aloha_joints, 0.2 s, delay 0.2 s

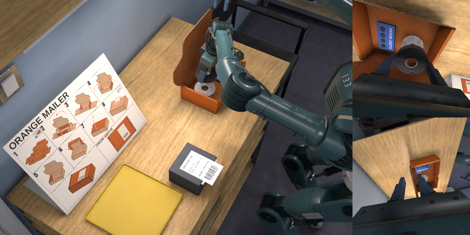R joints 100 16 -78 29 98 -105 -72, 621 -190 227, -7 26 -96, -100 0 7, 30. L joints 106 11 -111 74 101 -73 61, 555 28 110, 18 0 -98, 1 100 1, 79. Torso joints 360. Base. Camera 160 909 1143, 30 -51 -81, -86 -51 0
[1.843, 0.189, -1.933, 1.299, 1.755, -1.270, 1.059, 0.72, 1.741, 0.271, -1.360, 0.513, 1.707, -1.834, -1.250, 0.28, 0.360, 0.000, 0.000, 0.000]

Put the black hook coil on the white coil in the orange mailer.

[1.737, 0.179, -1.967, 1.280, 1.674, -1.188, 1.069, 0.69, 1.741, 0.272, -1.360, 0.516, 1.707, -1.834, -1.248, 0.28, 0.360, 0.000, 0.000, 0.000]
